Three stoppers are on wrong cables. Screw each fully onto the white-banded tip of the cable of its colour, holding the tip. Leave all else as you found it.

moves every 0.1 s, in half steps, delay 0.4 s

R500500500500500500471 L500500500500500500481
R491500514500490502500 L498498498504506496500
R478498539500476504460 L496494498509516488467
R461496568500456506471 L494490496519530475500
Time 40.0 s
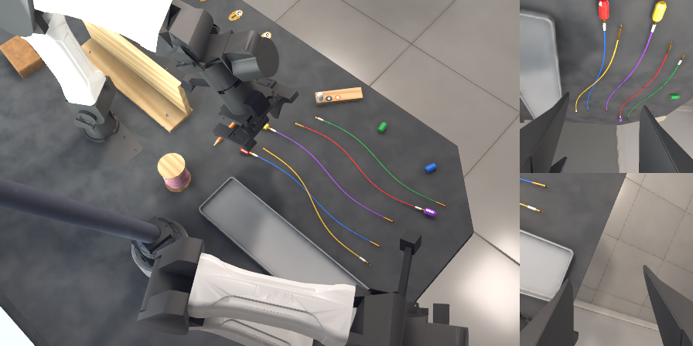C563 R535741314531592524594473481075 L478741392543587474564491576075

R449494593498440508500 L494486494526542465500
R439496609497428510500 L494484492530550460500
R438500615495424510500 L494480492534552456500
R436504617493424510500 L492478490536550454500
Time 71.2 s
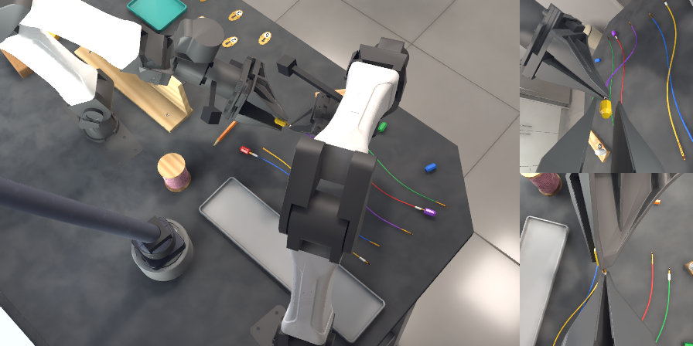C563 R491736394446582520535500594002 L488735394587541472452584475036

L498504502618556462500
L500502502620556462500
L500502502618554462500
L500500502618554462500
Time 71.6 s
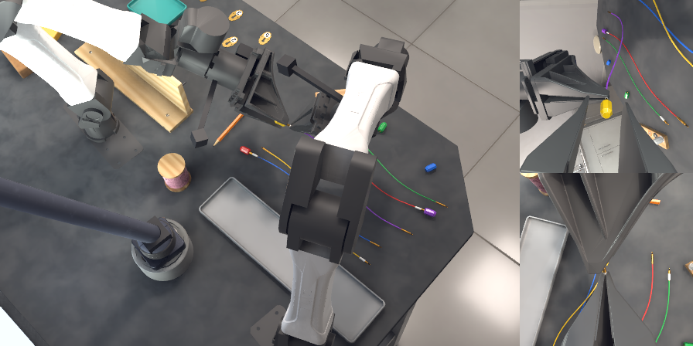C563 R491736394446582520535500594002 L488735393587540471484578561036

L498500502620554462500
L500500502618554462500
L500500502620554462500
L500500502618554462500
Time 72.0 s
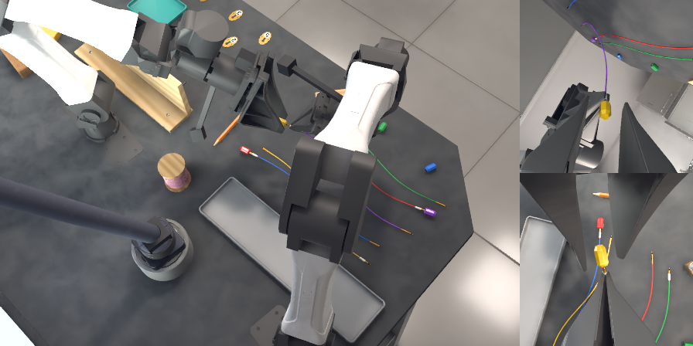C563 R491736394446582520535500594002 L488736393587540471527511596036

L500498504618556460500
L502496502618556460500
L502496502618556460500
L502494502618554460500
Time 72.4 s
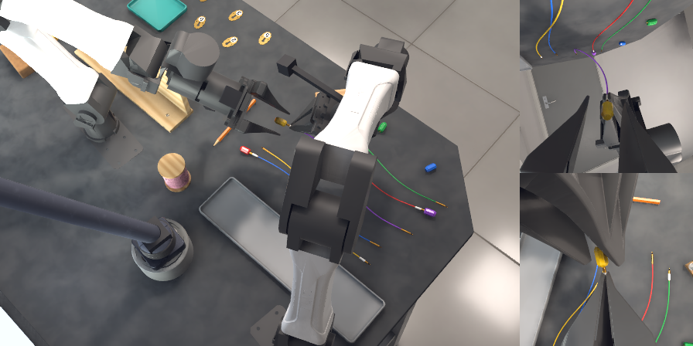C563 R491736394446582520535500594002 L488736394587541472548445568036

L502496500610550462473
L502496500577534474500
L500498498535516486500
hold
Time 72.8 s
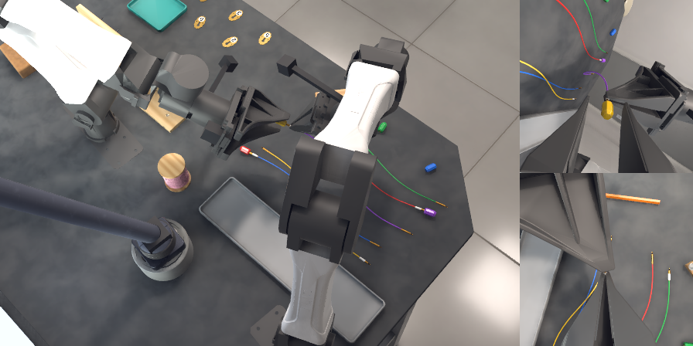C563 R491736394446582520535500594002 L488736394587541472536409480036

L500498502494498500496
L502498502459480514500
L500500500417462526500
L500500500392448535500
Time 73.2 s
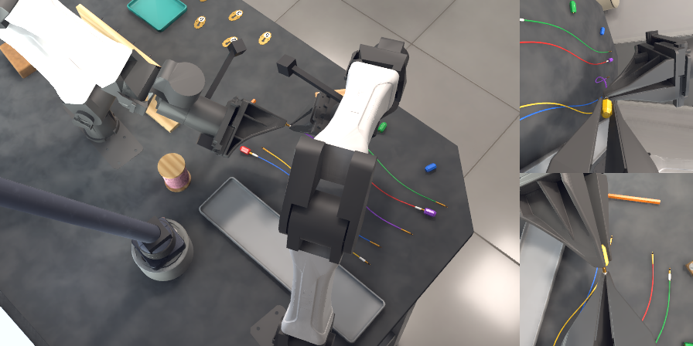C563 R491736394446582520535500594002 L488735394587540472525414455011

L498500500384444538500
L498500500382444540500
L498500498382444538500
L498498498380444538500
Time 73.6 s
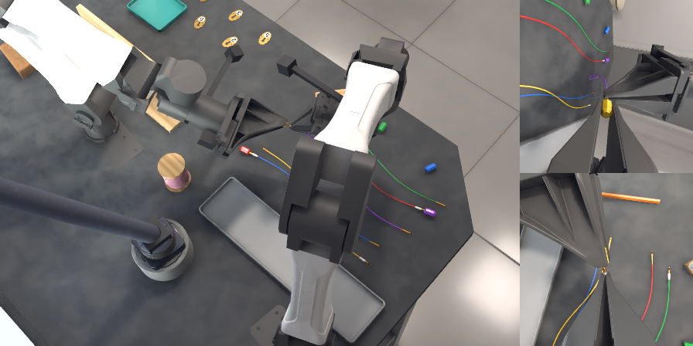C563 R491736394447582520535500594002 L488736394587540471542409500011

L498498498382444538500
L498498500380444540500
L498500500382446540500
L500500500382446540500
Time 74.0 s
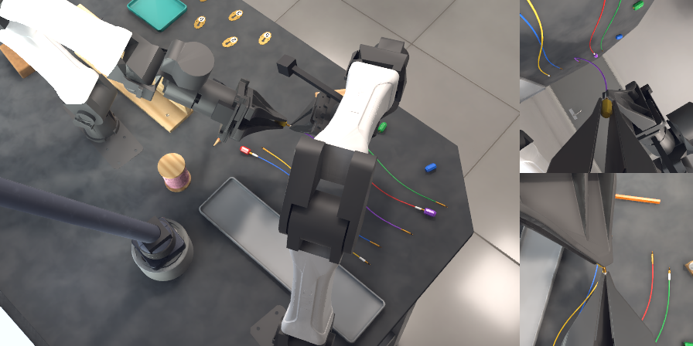C563 R491736394446582520535500594002 L488735394587540472544461581011

L500500500382446540500
L500500502382444540500
L500500502382444538500
L500500500382446538500
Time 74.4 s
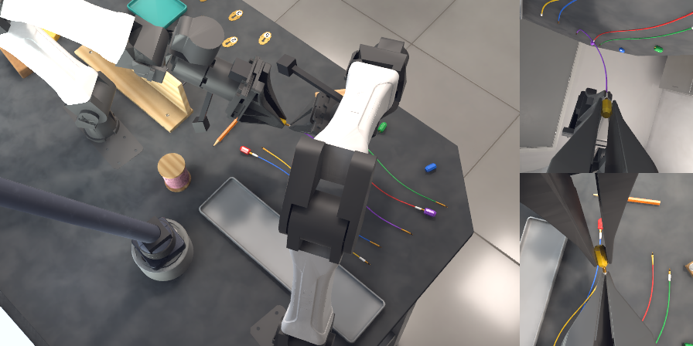C563 R491735394446582520535500594002 L488735393587540471516531594011

L500500500382446538500
L500500502382446538500
L500500502390448536500
L500500500423466524500
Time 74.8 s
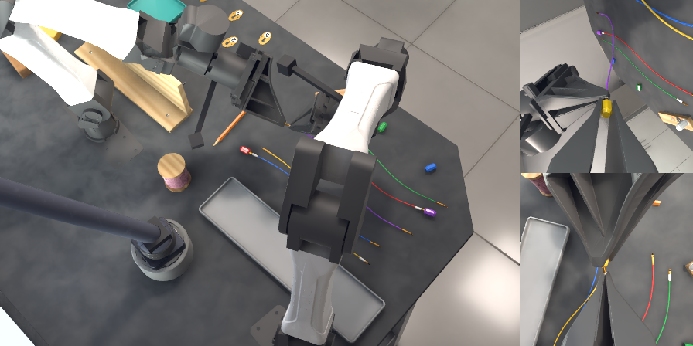C563 R491736394446582520535500594002 L488735393587540472474586543011

L500500502465484512500
hold
hold
L500500500498500500510
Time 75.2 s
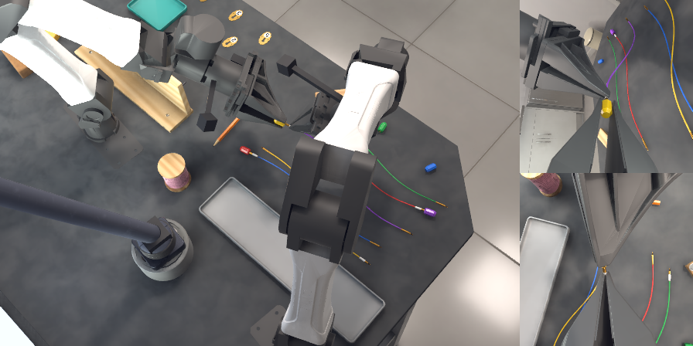C563 R491735394446582520535500594002 L488735394587540472452583470011

L500500500498500500508
L500500498506504498515
L500500498541520486500
L500500496583538474500
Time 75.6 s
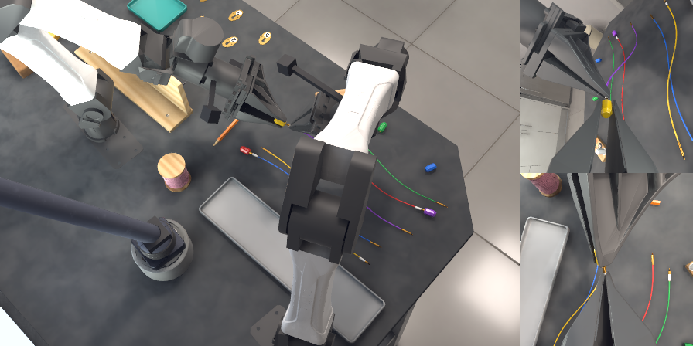C563 R491735394446582520535500594002 L488735394587541472451581467021

L500500498608552465500
L498500500616554462500
L498502500618556462500
L498502500620556462500
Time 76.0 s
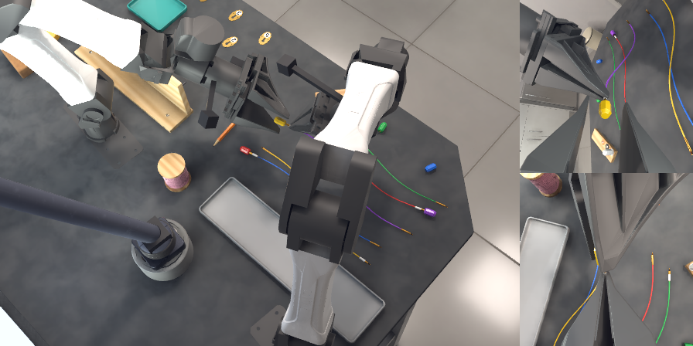C563 R491735394446582520535500594002 L488735393587540472459591503036

L500502502620556462500
L500502502620554462500
L500502502618554462500
L500500502618554462500
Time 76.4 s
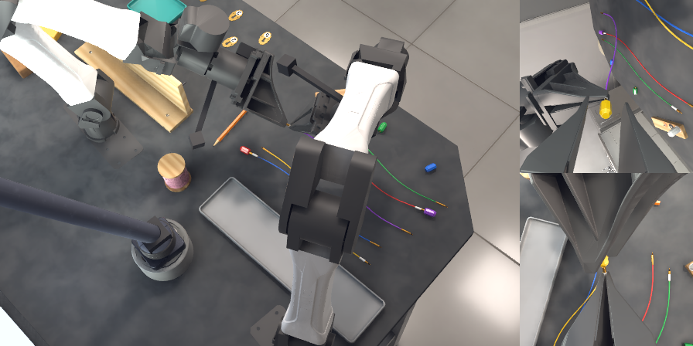C563 R491735394446582520535500594002 L488735393587540471490572569036

L500500502618554462500
L500500504618554462500
L500500504620556462500
L500498502620556460500
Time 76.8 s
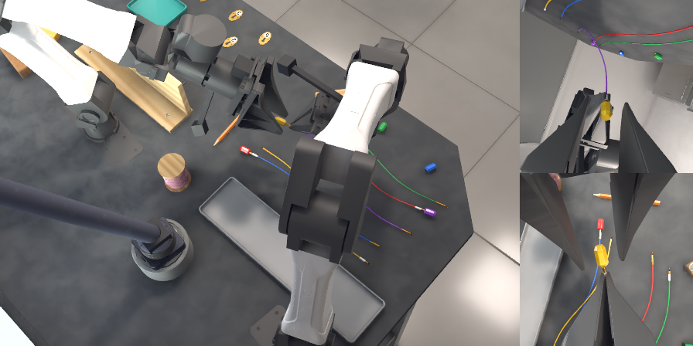C563 R491735394446582520535500594002 L488735393587540471531501595036

L502496502618556460500
L502496502618556460500
L502494502618556460500
L500496502610552462473
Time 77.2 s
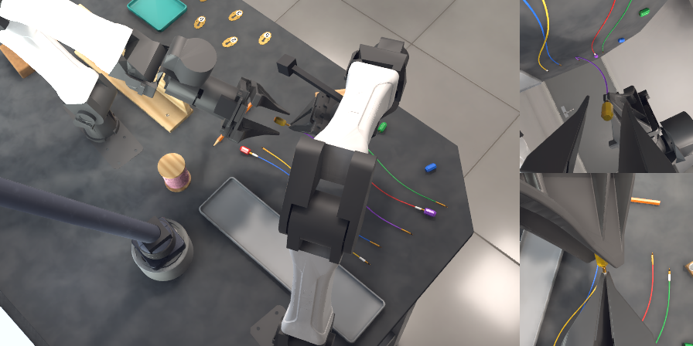C563 R491735394446582520535500594002 L488736394586541471550430551036

L500498500575534474500
L500498498535516486500
hold
L500500502494498500497
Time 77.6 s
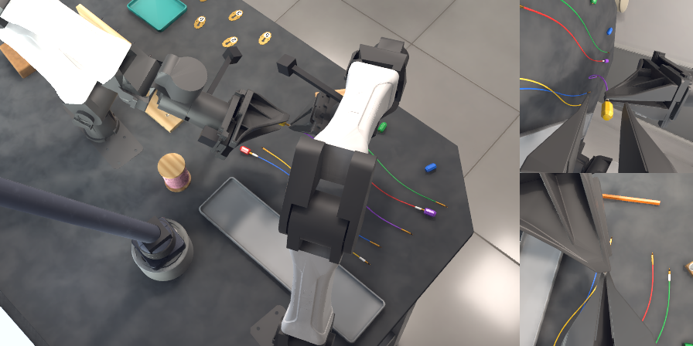C563 R491735394446582520535500594002 L488735394586542471530412463024

L500500502457480514500
L500500500417460526497
L500502500392448535497
L498502500384444540497
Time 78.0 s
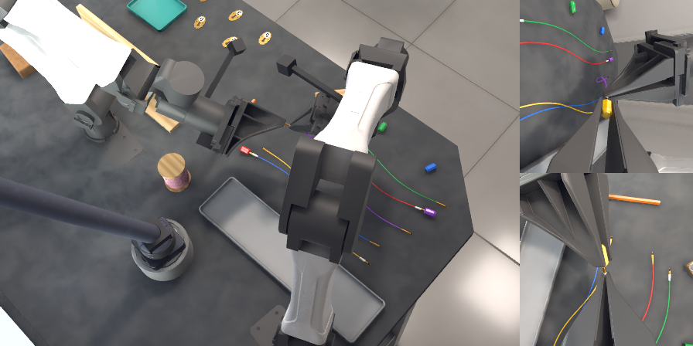C563 R491736394446582520535500594002 L488735394587541471526414455011

L498500498382444540497
L498500498382444540497
L498500500382444540497
L500502498382444540497
